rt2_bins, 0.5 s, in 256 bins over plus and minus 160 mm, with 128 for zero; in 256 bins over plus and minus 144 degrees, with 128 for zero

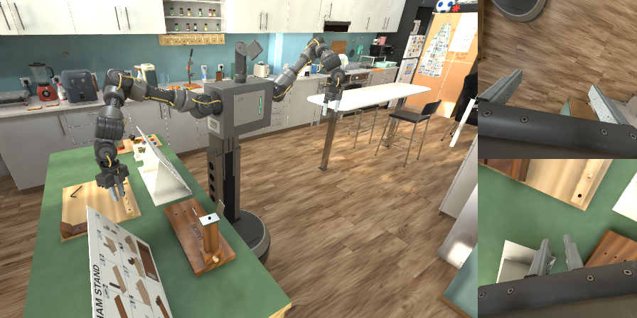R 201 -738 1033, 0 0 -100, -47 88 0, 22. L 345 454 1189, 0 0 -100, 0 100 0, 110. Base. Camera 1117 -860 1638, -68 55 -48, 62 78 1

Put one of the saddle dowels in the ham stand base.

0 93 134 102 128 128 127 203 128 128 128 128 128 128 0 128 128 128
